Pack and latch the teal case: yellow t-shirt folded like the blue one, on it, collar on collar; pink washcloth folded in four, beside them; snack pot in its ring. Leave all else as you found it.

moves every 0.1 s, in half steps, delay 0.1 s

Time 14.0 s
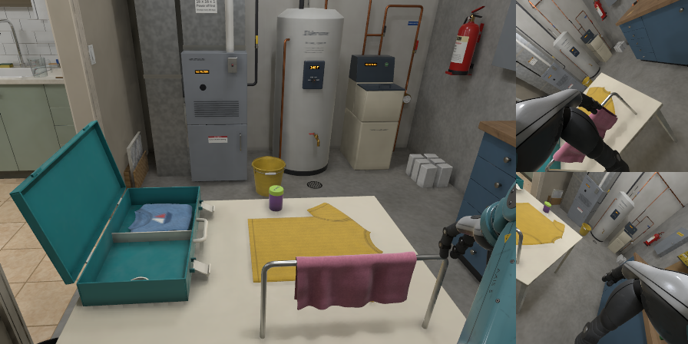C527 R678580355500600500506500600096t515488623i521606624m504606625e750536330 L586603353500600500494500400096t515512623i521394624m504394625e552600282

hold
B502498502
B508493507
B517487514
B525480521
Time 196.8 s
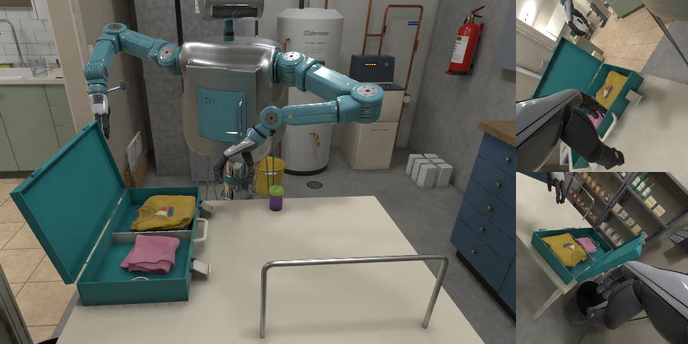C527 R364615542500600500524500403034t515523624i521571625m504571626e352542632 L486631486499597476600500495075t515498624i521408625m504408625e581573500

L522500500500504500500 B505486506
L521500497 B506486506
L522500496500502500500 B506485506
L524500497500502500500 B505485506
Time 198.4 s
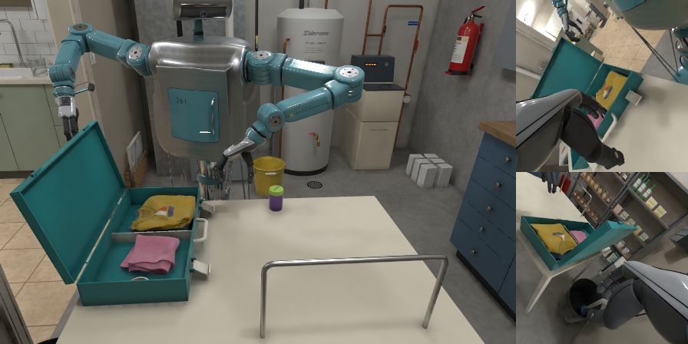C527 R341615534500600500531500405034t515523624i521571625m504571626e323542623 L485631487499597476600500494075t515498624i521408625m504408625e572565523

L517500500 B504488505
L517500500500502500500 B504489504
L517500497500502500500 B504490504
L516500499500502500500 B503491504
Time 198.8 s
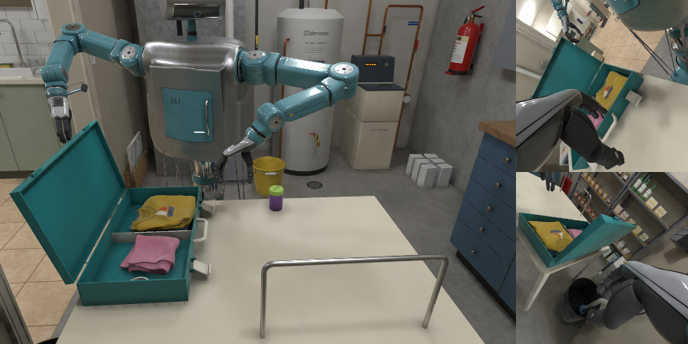C527 R336615532500600500532500405034t515523624i521571625m504571626e316542620 L485631487499597476600500495075t515498624i521408625m504408625e569563528

L513500499 B503492503
L512500501 B502493503
L510500500500502500500 B502495502
L508500498 B502496502
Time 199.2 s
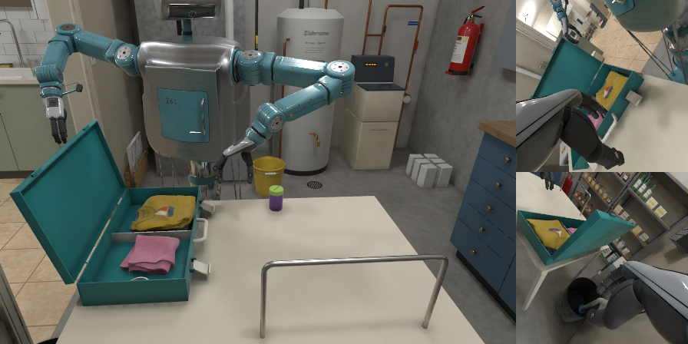C527 R333615530500600500533500406034t515523624i521571625m504571626e312542619 L485631487499597476600500495075t515498624i521408625m504408625e567562531

L506500499 B501496502
L503500499 B501497501
hold
hold
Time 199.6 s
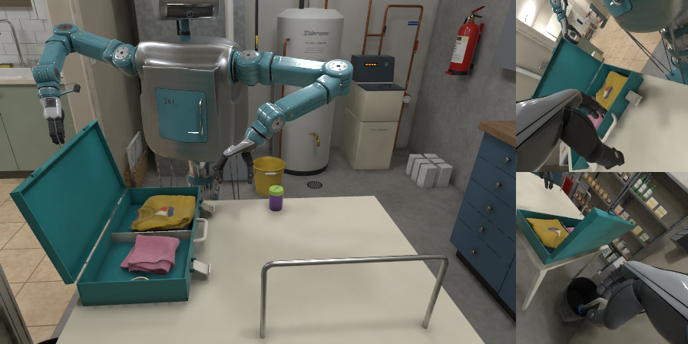C527 R331615530500600500534500406034t515523624i521571625m504571626e310542618 L485631487498597476600500494075t515498624i521408625m504408625e566562532

hold
hold
L500500500
hold
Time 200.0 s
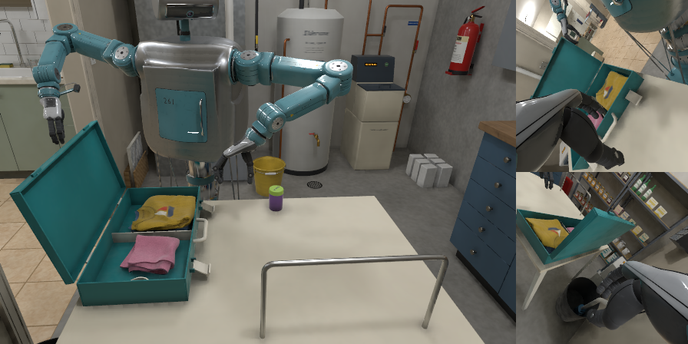C527 R331615530500600500534500406034t515523624i521571625m504571626e310542618 L485631486498597476600500494075t515498624i521408625m504408625e566562532

hold
hold
L514500512500502500500
L529500522497504501500
L539500531497504501500
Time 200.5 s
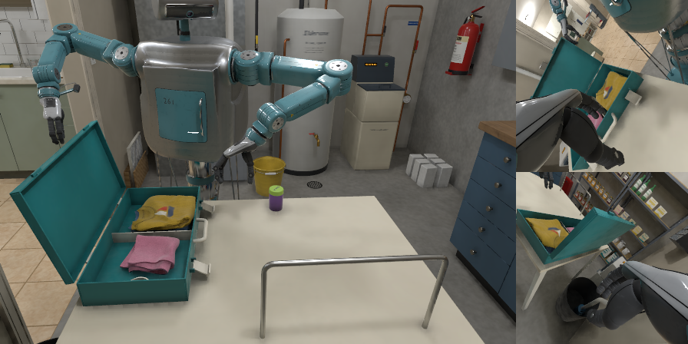C527 R331615530500600500534500406034t515523624i521571625m504571626e310542618 L486631487498597476600500494075t515498624i521408625m504408625e566561533

L543502537497506501500
L546504539497508501500
L549504541497508501500
L552506545497508501500
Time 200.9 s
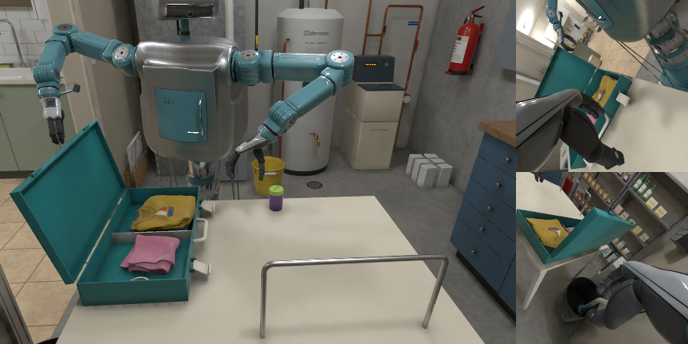C527 R331615530500600500534500406034t515523624i521571625m504571626e310542618 L495632494497596473599501489075t515498624i521408625m504408625e569556545

L552508548496508499500
L551508547496508499500
L549510545497508501500
L544514545497508501500e495494560
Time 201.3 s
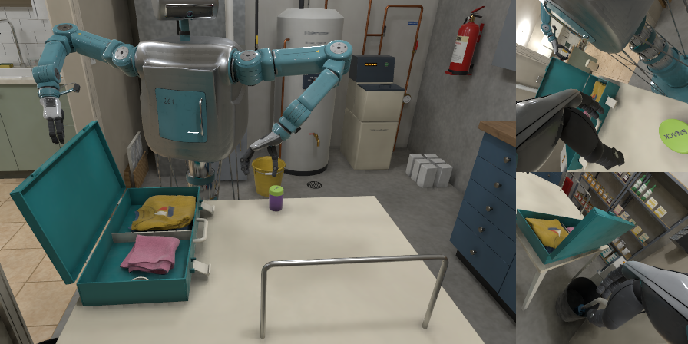C527 R331615530500600500534500406034t515523624i521571625m504571626e310542618 L506633504495595471599500484075t515498624i521408625m504408625e570549559

L543518544496508499500
L538522540496508499500
L533526537497508501500
L527528531497508501500
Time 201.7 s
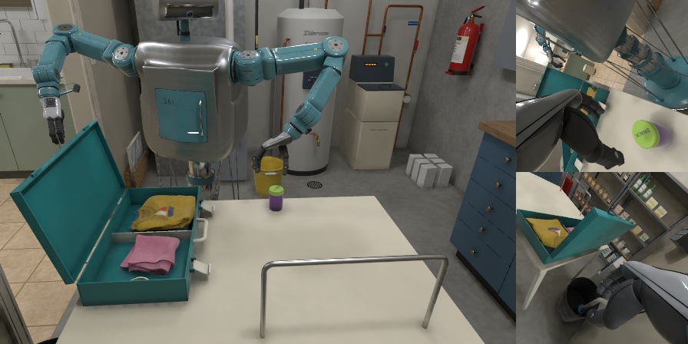C527 R331615530500600500534500406034t515523624i521571625m504571626e310543618 L515637514493594468598500478075t515498624i521408625m504408625e569548571

L522526525
L511514515500502500500
hold
hold
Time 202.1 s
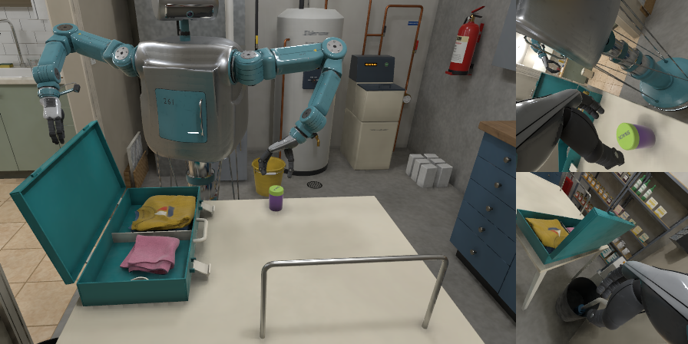C527 R331615530500600500534500406034t515523624i521571625m504571626e310543618 L520641519491594467597500474075t515498624i521408625m504408625e568550575

L500500500
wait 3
L499502502
hold
L500500500
hold
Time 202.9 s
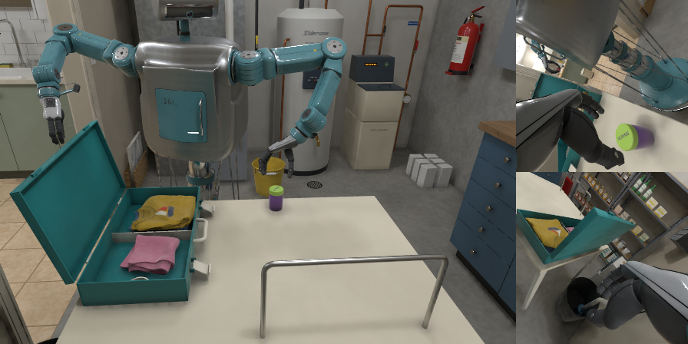C527 R331615530500600500534500406034t515523624i521571625m504571626e310543618 L519642519491594467597500474075t515498624i521408625m504408625e568549575

hold
L501508498
L501516496
L500520493
L501522491
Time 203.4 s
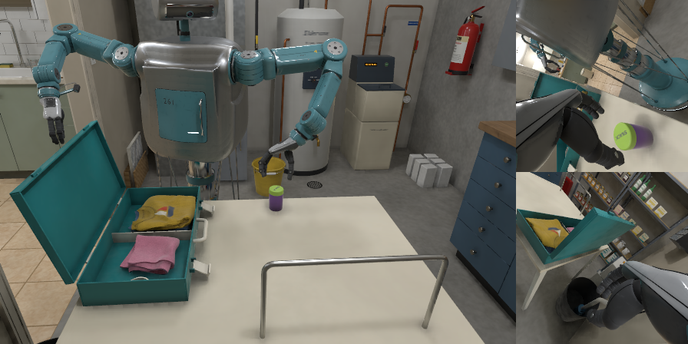C527 R331615530500600500534500406034t515523624i521571625m504571626e310543618 L520644519491594467597500474075t515498624i521408625m504408625e568550574

L500526493
L501530496
L501530498
L499528497
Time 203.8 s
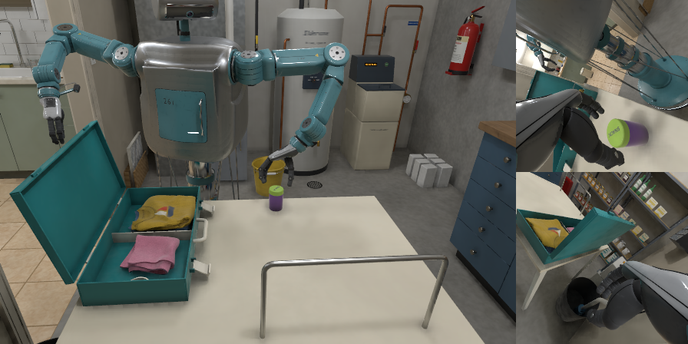C527 R331615530500600500534500406034t515523624i521571625m504571626e310543618 L520650518491594467597500474075t515498624i521408625m504408625e569553569

L501528498
L500526500
L500522500
L500518500
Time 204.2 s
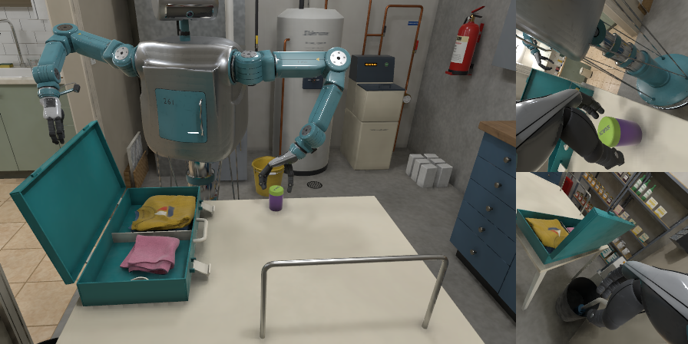C527 R331615530500600500534500406034t515523624i521571625m504571626e310543618 L520656517491594467597500474075t515498624i521408625m504408625e570557565

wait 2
L500500500
hold
Lt500497500i500503500m500503500
Lt500495500i500505500m500505500
Lt500495500i500505500m500505500
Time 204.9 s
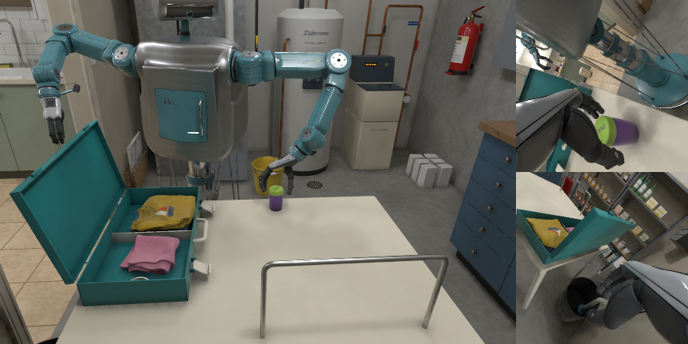C527 R331615530500600500534500406034t515523624i521571625m504571626e310543618 L520657517491594467597500474073t515497624i521410625m504409625e570558564

Lt500495500i500505500m500505500
Lt500495500i500505500m500505500
Lt500495500i500505500m500505500
Lt500496500i500505500m500505500
